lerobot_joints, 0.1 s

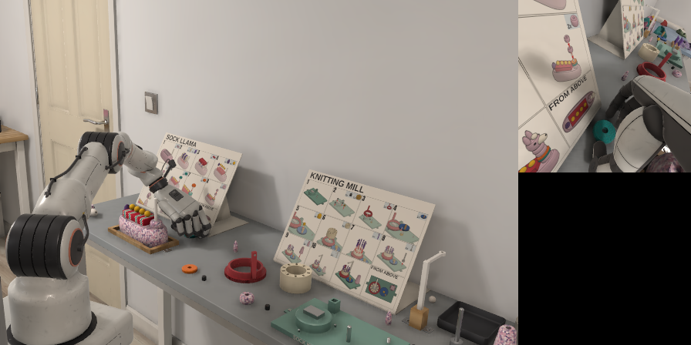R joints -20 68 47 -68 94 111, 808 104 823, 25 -5 -97, -20 -98 0, 31, tips 22 30 158, 23 103 160, 9 62 105, -14 57 94, -31 55 84. Torso joints 520. Base. Camera -669 -732 1552, 89 36 -29, 39 -92 3
{"j1.pos": -20.1, "j2.pos": 67.9, "j3.pos": 46.9, "j4.pos": -67.5, "j5.pos": 93.8, "j6.pos": 111.2, "grip.pos": 23, "thumb_x.pos": 22.3, "thumb_y.pos": 30.1, "thumb_z.pos": 158.1, "index_x.pos": 22.7, "index_y.pos": 103.3, "index_z.pos": 159.7, "middle_x.pos": 9.1, "middle_y.pos": 62.1, "middle_z.pos": 105.1, "ring_x.pos": -13.8, "ring_y.pos": 57.0, "ring_z.pos": 93.6, "little_x.pos": -30.6, "little_y.pos": 55.2, "little_z.pos": 84.5, "t1.pos": 520.5, "forward.pos": 0.0, "left.pos": 0.0, "turn_left.pos": 0.0}

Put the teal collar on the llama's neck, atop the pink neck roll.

{"j1.pos": -20.1, "j2.pos": 68.1, "j3.pos": 47.0, "j4.pos": -67.5, "j5.pos": 93.6, "j6.pos": 111.5, "grip.pos": 19, "thumb_x.pos": 23.3, "thumb_y.pos": 36.1, "thumb_z.pos": 155.1, "index_x.pos": 23.7, "index_y.pos": 98.3, "index_z.pos": 156.7, "middle_x.pos": 9.1, "middle_y.pos": 62.0, "middle_z.pos": 105.2, "ring_x.pos": -13.8, "ring_y.pos": 57.0, "ring_z.pos": 93.7, "little_x.pos": -30.3, "little_y.pos": 55.3, "little_z.pos": 84.5, "t1.pos": 520.3, "forward.pos": 0.0, "left.pos": 0.0, "turn_left.pos": 0.0}
